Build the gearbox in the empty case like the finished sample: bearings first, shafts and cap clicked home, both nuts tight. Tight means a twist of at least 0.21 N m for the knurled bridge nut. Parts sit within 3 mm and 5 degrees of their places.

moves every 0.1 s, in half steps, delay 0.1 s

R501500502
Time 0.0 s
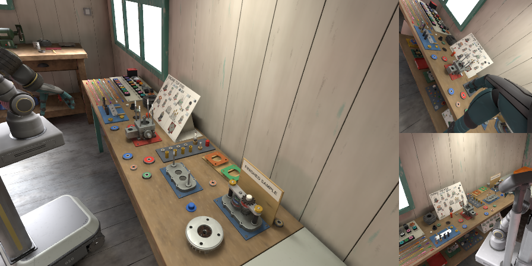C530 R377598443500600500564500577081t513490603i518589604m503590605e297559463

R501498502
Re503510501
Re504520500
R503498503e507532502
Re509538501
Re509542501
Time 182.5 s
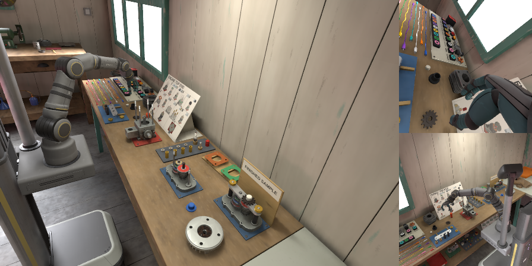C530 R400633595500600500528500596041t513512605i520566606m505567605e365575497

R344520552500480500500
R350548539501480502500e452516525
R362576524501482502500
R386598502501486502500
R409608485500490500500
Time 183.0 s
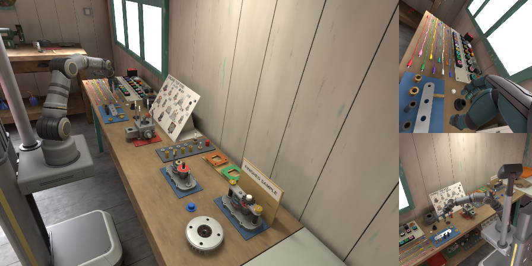C530 R368642604500600499514501599041t513512605i520566606m505567605e356578503

R443596479500494500500
R466576483
R488544490
hold
hold
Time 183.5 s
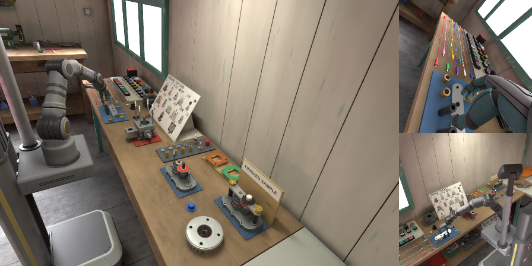C530 R357659602501600499511501599041t513512605i520566606m505567605e352580504

hold
hold
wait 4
R504522499t500506500i500495500m500495500
R503544501503500501500
R503560501i500495500m500495500
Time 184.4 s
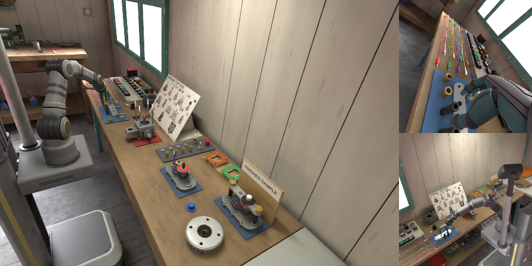C530 R357661602500600499511501599037t513515605i520564606m505564605e352580504

R502554499t500507499i500496499m500497499
R502536499t500501500i500499500m500499500
Rt500499500
hold
hold
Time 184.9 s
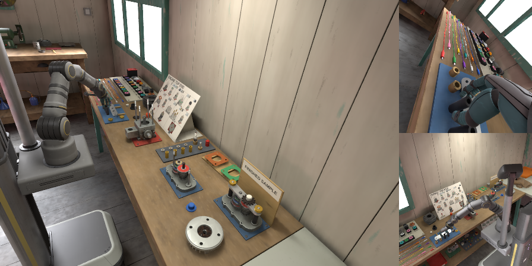C530 R357670602500600500511500599030t513518604i520561606m505561605e353583508

hold
Rt500505500i500494500m500495500
hold
Rt500505500i500494500m500495500
Rt500504500i500494500m500495500
Rt500504500i500494500m500495500
Rt500504500i500494500m500495500
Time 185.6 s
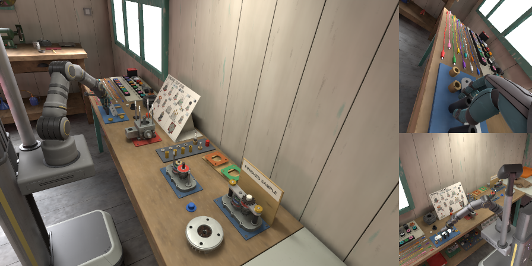C530 R357670602500600500511500599017t513524605i520553606m505554605e353583508

Rt500505500i500493500m500495500
Rt500499500i500499499m500495500
Rm500494500
Rt501506498i499494498m500499499
R501500497t501512497i499492498m500499498
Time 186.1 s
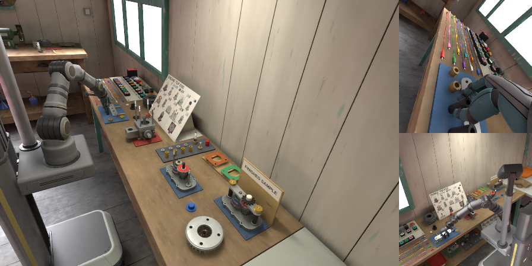C530 R357670602500600500511500599013t512524605i521550605m505548606e353583508

Rt501512497m500498498
R501488497
R502468499i498493498m500496498
R518438504500504500500
R547412512500510500500
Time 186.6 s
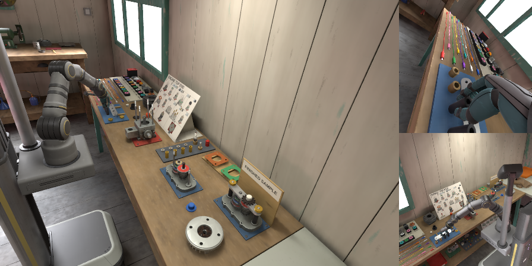C530 R357667602500600500511500599010t512526605i521549606m506549605e353582506

R585400511500516500500
R620406500500518500500i498492498
R644424480500520500500t502511497
R658446466500520500500
R665462455500522500500t503512497
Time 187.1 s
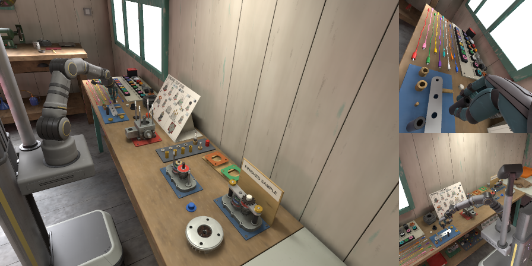C530 R379649601500600500522500597010t512526605i521548607m506549605e361578501

R667474450500522500500
R667476444500522500500i497492497
R663478439500522500500
R659478430500522500500
R655478423500522500500i498491497
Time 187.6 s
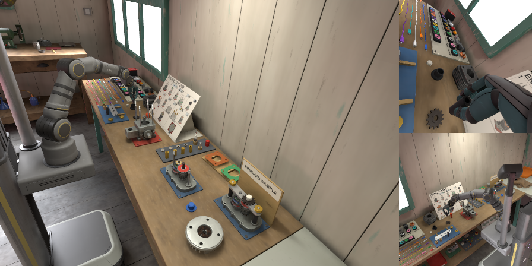C530 R413643590500600500538500593010t512526605i520549607m506549605e371576497

R651478414500522500500t502513496
R647478407500522500500m499496498
R639476397500522500500e533498475
R631476387499522498500
R621476378497522499500
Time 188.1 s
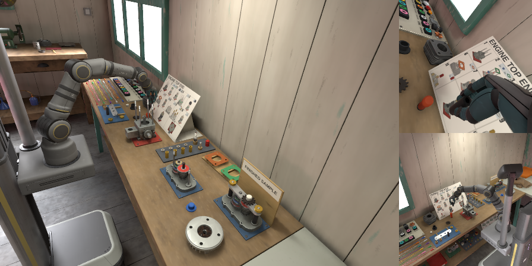C530 R442639573500600500551500586010t512526605i521549607m505549605e379576492

R613476368498522501500
R604476361500520500500
R593476354500520500500
R584478347500522500500
R574478344500522500500
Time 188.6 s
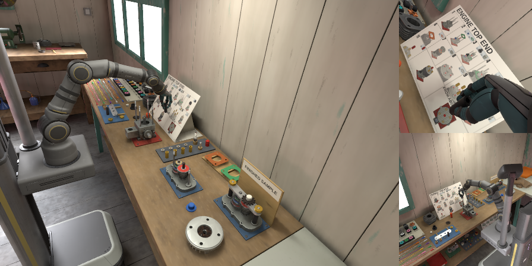C530 R465634544500600500564500577009t512527605i521549606m505549605e384574484

R566478341500522500500
R559478337498522501500
R552480335498522501500
R547480333498522501500
R542488333499522498500
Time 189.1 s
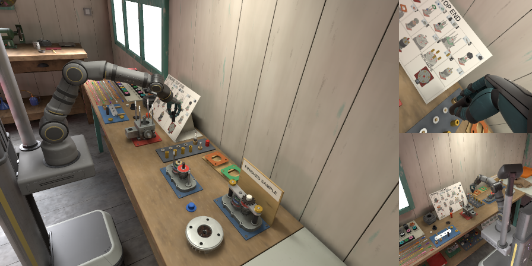C530 R480629506500600500576500564009t512527604i521549606m505549605e386572473

R538502332500522500500
R527528343500518500500
R514558360498516501500
R501574395
R494572434
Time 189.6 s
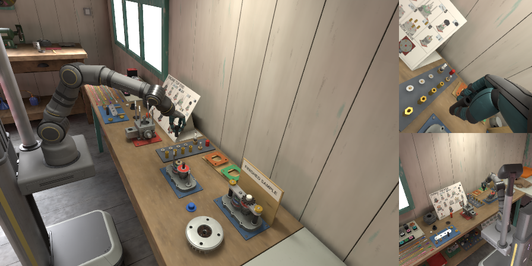C530 R486632475500600500584500554009t512527604i521549606m505549605e388573466

R492554467500502500500
R496530489
hold
R501502502
hold
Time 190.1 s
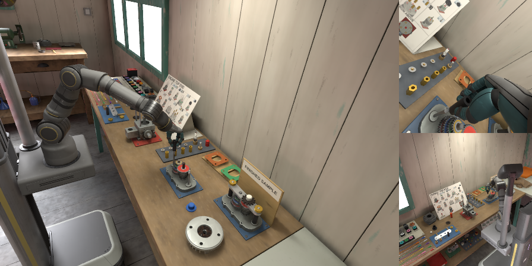C530 R484643466500600500586500552009t512527604i521549606m505549605e390573464

hold
hold
Ri498490496m500497499
hold
R500500500
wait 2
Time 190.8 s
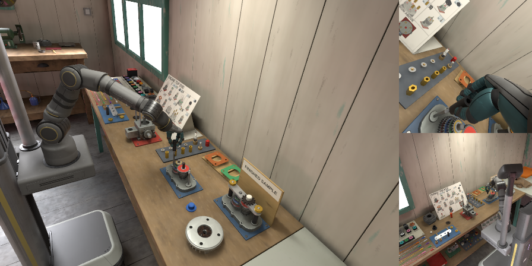C530 R484643467500600500586500552009t512527604i521547606m505549605e390573464

R500502500504500500500e504502505
R500506500512500504500
R499510498515500505500
R499514498
R499514498505500502500
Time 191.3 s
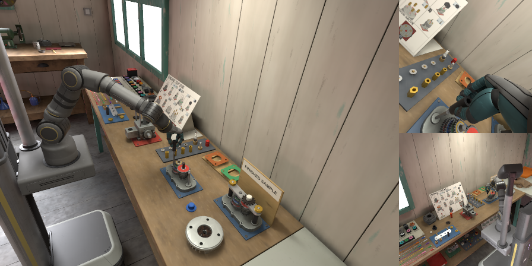C530 R484644467498600505586499552009t512527604i521547606m505549605e391574464

hold
hold
hold
R500520500
R501544502
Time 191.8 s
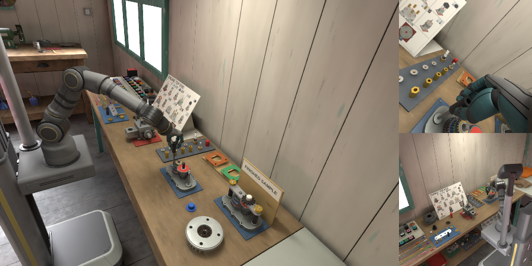C530 R484646467497600507586499552009t512527604i521547606m505549605e392575463

R501574502
R500586500
R500580500
R500562500
R500534500
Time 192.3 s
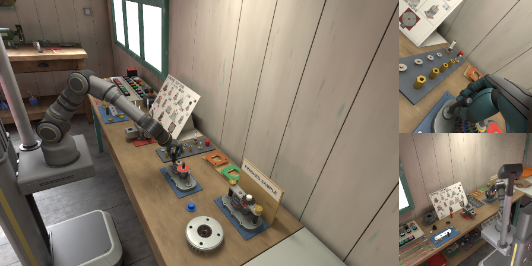C530 R484661467497600507586499552009t512527604i521547606m505549605e396578463

R500514500
hold
hold
hold
Rt501509498i498494498
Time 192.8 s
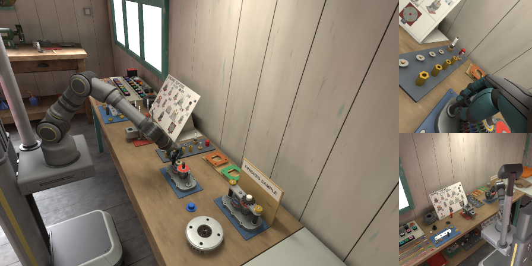C530 R484664467497600507586499552009t512527604i521547606m505549605e398579462

R500496500t500503499i499498499m500499499
R500490500t500499500i500501500m500501500
R500480500t500499500i500501500m500502500
R500466500t500498500i500502500m500502500
R502450499t500498500i500502500m500502500
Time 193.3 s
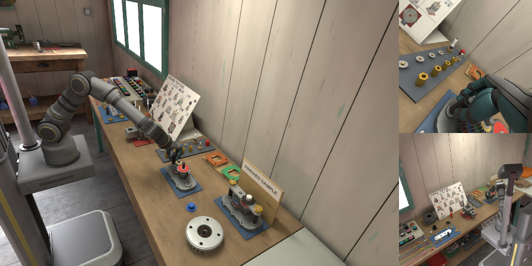C530 R484662467497600507586499552013t512525605i522549606m505551605e398578462

R502432499t501495500i500507500m500505500
R501418504500498500500t501492500i499512499m500509500
R509410524500492500500t501495500i499510499
R517408551500484500500i499505500
R512418589499476498500
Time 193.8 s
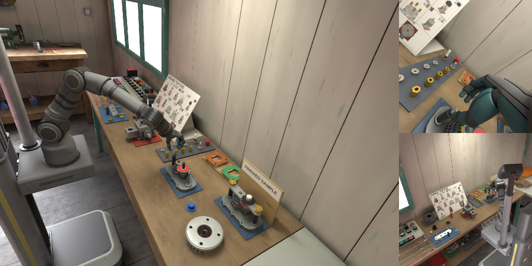C530 R485646469497600507584498554029t513518605i521560605m505560605e393575463

R500432620499470498500
R481454644499466498500m501500500
R471474656499466498500
R462490661499466498500
R458498663499466498500
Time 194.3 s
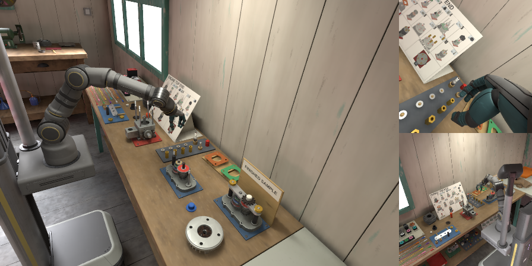C530 R482635499497600505568498573030t513518605i520560606m506561605e391575470

R454504662499466498500
R447506661499466498500
R439506657502466499500
R431506654502466499500
R422506646500466500500e490510548
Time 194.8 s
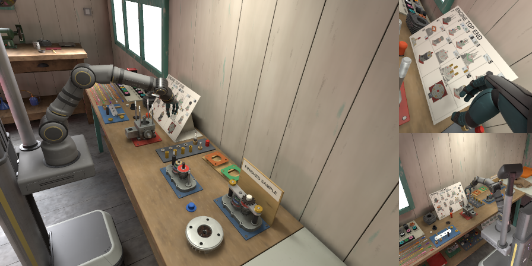C530 R471636534497600504548498588030t513518605i520560606m506561605e391576479

R412506642499466498500
R401506635499466498500
R391506626501466497500
R383506616499466498500
R373506607499466498500
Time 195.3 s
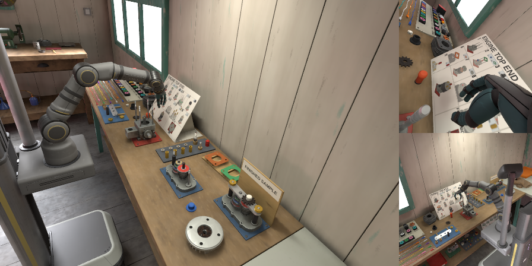C530 R453637560498600503527498596030t513518605i520560606m506561605e388578487

R366504597499466498500
R358504587500466500500
R352504577500464500500
R347506570500464500500
R345506560499466498500
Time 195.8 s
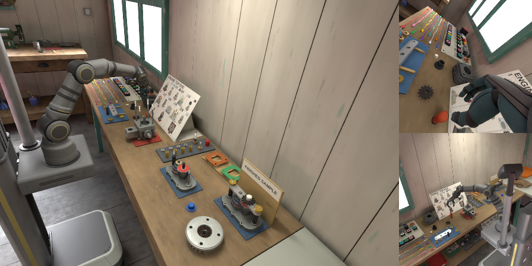C530 R420639582498600501498499600030t513518605i520560606m506561605e380577493

R342504553499466498500
R340506545499466498500
R340512541500466500500
R342526535500466500500
R348542527500466500500
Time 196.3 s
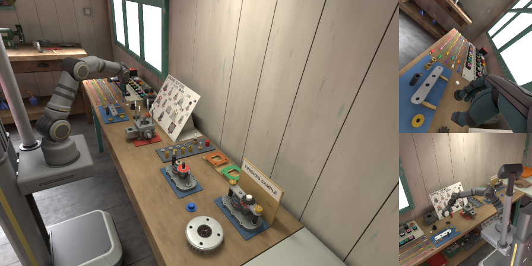C530 R386641593499600500473500596030t513518605i520560606m506561605e372576496

R366564512499472498500
R390580496500480500500e475508518
R426578489500490500500e484506514
R457564488e492506512
R482540492
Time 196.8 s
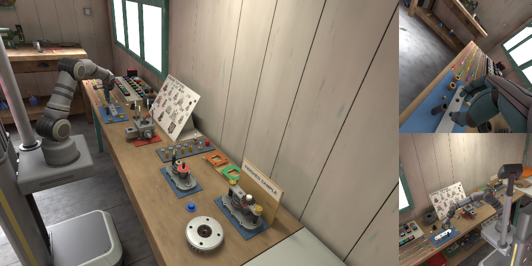C530 R364655594500600500460500592030t513518605i520560606m506561605e368577499

hold
hold
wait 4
R503498497
hold
hold
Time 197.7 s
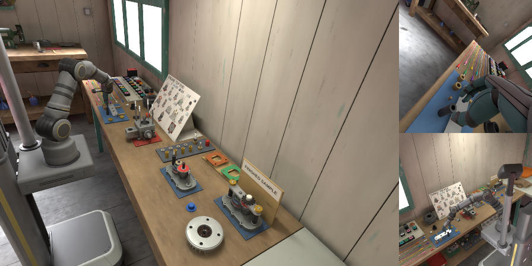C530 R363658594500600500460500592030t513518605i520560606m506561605e368578500

hold
R502522499500498500500
R499546498
R499564498
R499560498
R502540499
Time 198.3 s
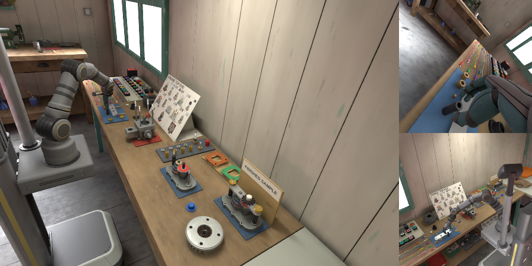C530 R362666593500600500459500591030t513518605i520560606m506561605e371581503

hold
hold
hold
hold
Rt500506500i500493500m500495500
hold
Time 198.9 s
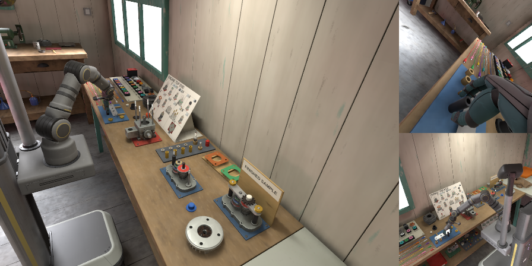C530 R362670593500600500459500591028t513519605i520559606m506560605e371582504

Rt500506500i500493499m500495500
Rt500505500i499493499m500495500
Rt500504500i500494500m500495500
Rt500505500i500495500m500495500
Rt500500499i500501500m500495500
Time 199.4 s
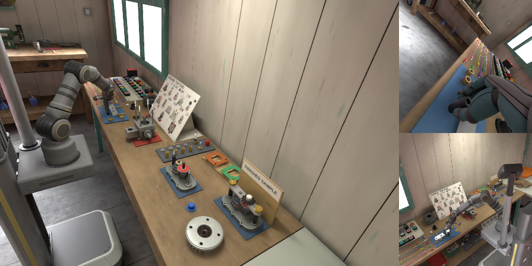C530 R362670593500600500459500591013t513525605i521550606m506552605e371581504

Rm500495500
Rt501506498i499496499m499499499
Rt501512497i499493498m499498498
R501488497t500508499i499494499m500501499
R501468497t500508499m500499500
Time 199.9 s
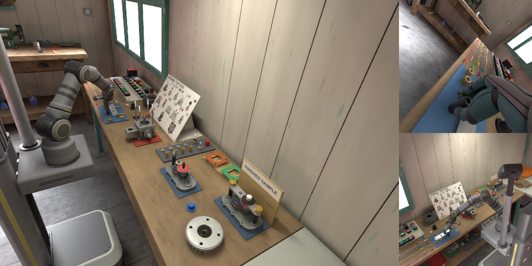C530 R362670593500600500459500591011t512527604i521550606m505550605e371581504

R513436506t501508498i499494498m500498499
R534406517i499493498m500497499
R565388520t502508498
R593382510i498493498
R618394490
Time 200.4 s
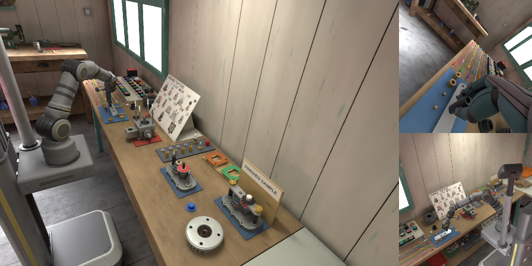C530 R369654596500600500459500591010t512527604i521550606m505550605e370579501

R639416472t503509498
R650446455
R656470444
R658486437
R658492432
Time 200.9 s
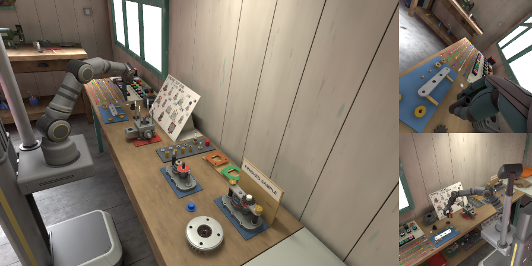C530 R399640588500600500459500591010t512527605i521550606m505550605e378578496

R656494427
R652494422500502500500
R648496415500512500500t502510497i498492497e547518482
R644496410500526500500
R641496403500538500500
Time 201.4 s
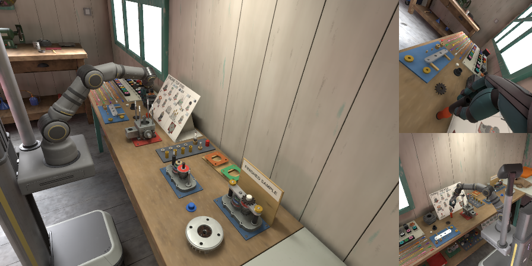C530 R434638570500600500465500594010t512527605i520550606m505550605e391582491

R636494396500544500500
R631494387500544500500m500497499
R622492382500544500500
R616492376500544500500t503511497
R609494369499546498500
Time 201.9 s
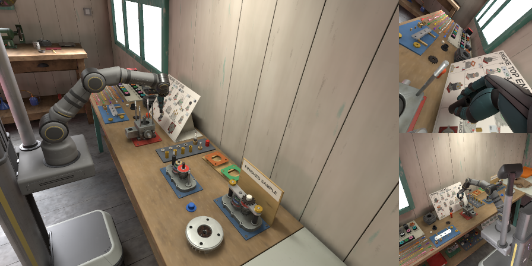C530 R462637545499600501497499600010t512527605i520550606m505549605e397582482

R603494363497546499500
R594494358498546501500
R586494353500544500500
R578496349500544500500
R572494345499544498500
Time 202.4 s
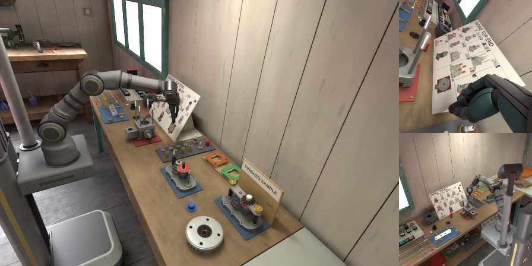C530 R481636515500600501530500595010t513527605i520550606m505549605e400582473

R565496343500544500500
R560494341500544500500e512506463
R556496340500546500500
R550494338498546501500
R546496338498544501500
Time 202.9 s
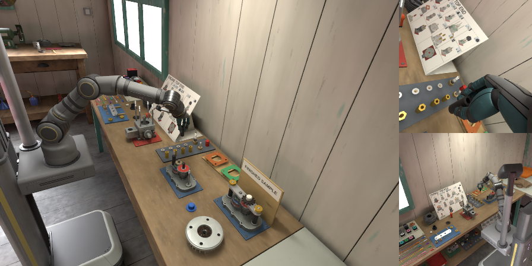C530 R493635484500600501557500582010t513527605i520550606m505549605e402583466

R543496336500544500500
R541500335499544498500
R537510341499542498500
R532524351498538501500t502511497i498491497
R524536380500528500500
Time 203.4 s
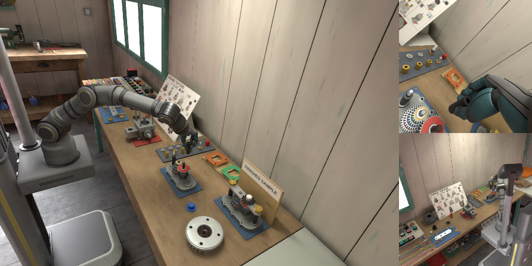C530 R501636449500600501580500560010t513527605i520550606m505549605e407588455

R514544418
R507538457499506498500
R504524482
hold
hold
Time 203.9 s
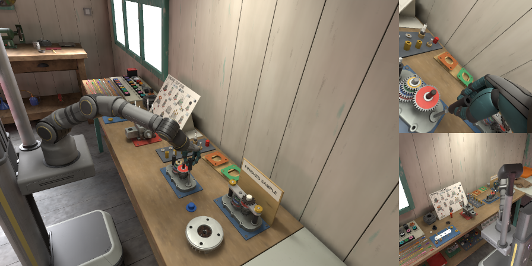C530 R504643434500600501585500552010t513527605i520550606m505549605e411594448

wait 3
R499498503
R497500503
hold
R499500503
hold
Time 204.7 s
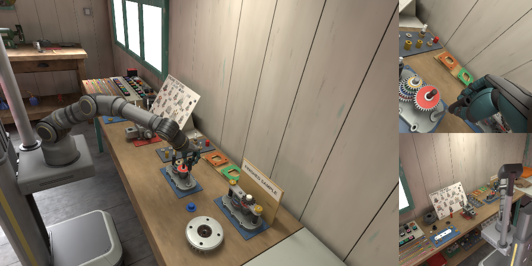C530 R503643435500600500585500552010t513527605i520550606m505549605e410594448

hold
R502502499505500502500
R501504497508500504500
R501508497508500504500
R500514500
R500532500
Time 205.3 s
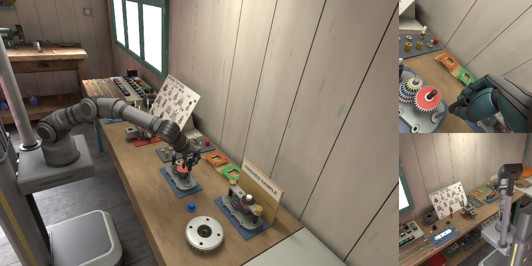C530 R503645435498600504585499552010t513527605i520550606m505549605e411596447

R500550500
R500572500
R500584500
R500580500
R501562502
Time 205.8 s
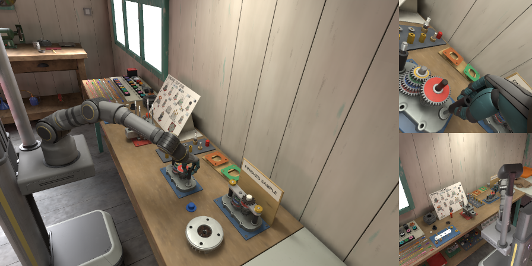C530 R503659435498600504585499552010t513527605i520550606m505549605e413598446

R501534502
hold
hold
hold
R500498500t501508497i498492497m500499499
R500496500t500503499i499497499m500499500
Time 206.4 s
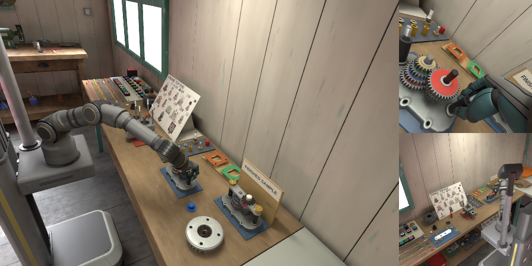C530 R503664435498600504585499552010t512527605i520550606m505549605e413600446

R500490500t500499500i500501500m500501500
R500480500t501499500i500502500
R500466500t501498500i500502500m500502500
R500450500t500498500i500502500m500503500
R500432500t500495500i500507500m500506500
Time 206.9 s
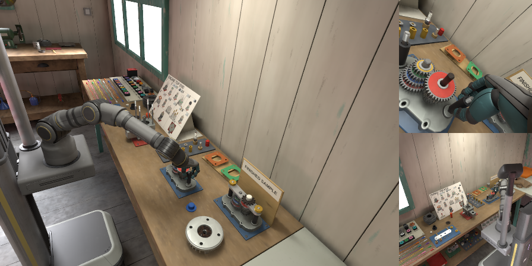C530 R503660435498600504585499552015t513524605i520552606m505551605e413599446

R501416504t500493500i500509499m500509500
R506402515
R509390531500502500500
R506382555t500499500i500501500
R494382581
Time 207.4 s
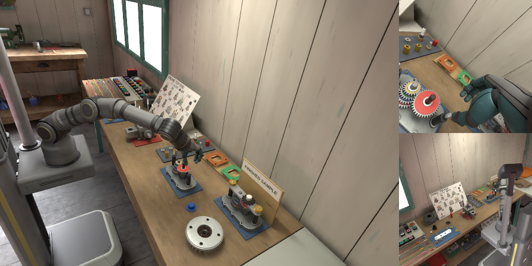C530 R505638439499600504586499551031t512518605i520561605m505560605e411596448

R474400612e461432566
R456424634e438416581
R441452650500502500500
R434472655
R429484659
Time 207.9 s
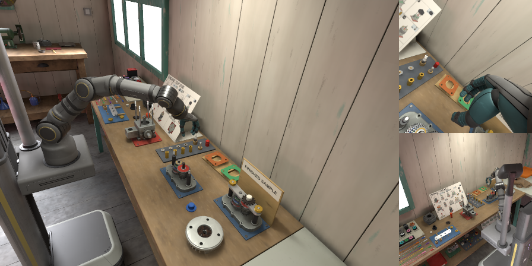C530 R496622467499600504586499550031t512518605i520561605m505561605e399579464

R428488657
R426488656498500501500
R423488655
R421488653
R418488652500500500500
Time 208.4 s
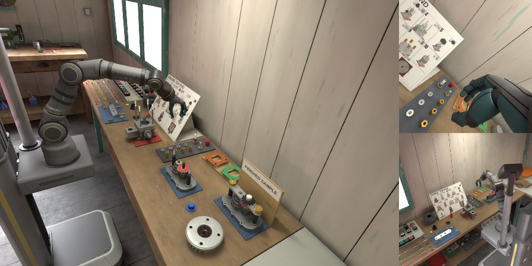C530 R482620497499600503587500550031t512518605i520561605m505561605e385571471

R415488649500502500500
R412486648
R407486646
R404488643
R401488640500500500500
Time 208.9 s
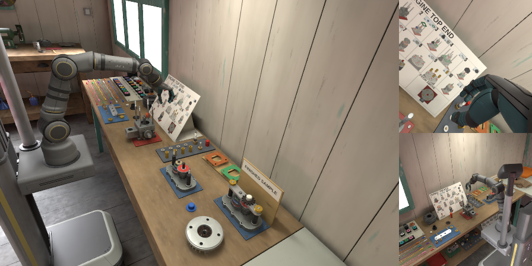C530 R462617533499600502587500549031t512518605i520561605m505561605e373568476

R397488637
R394488634500502500500
R391486631500502500500
R386488628
R382488625498502501500
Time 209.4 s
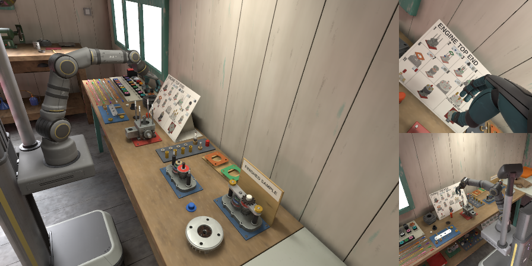C530 R442615559499600502587500549031t512518605i520561605m505561605e370569482

R379488622
R376488619
R374488615
R373488612
R373490607500500500500
